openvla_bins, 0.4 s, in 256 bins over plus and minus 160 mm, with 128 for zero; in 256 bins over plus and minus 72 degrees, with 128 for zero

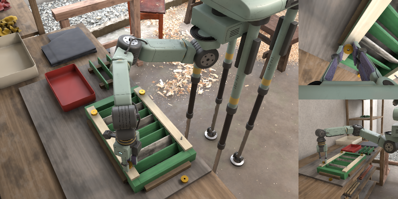R -73 226 1021, 0 71 71, 43 -64 64, 25. Base. Camera 981, 0 -71 -71

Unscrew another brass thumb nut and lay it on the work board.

128 128 128 128 63 63 1 128 128 128
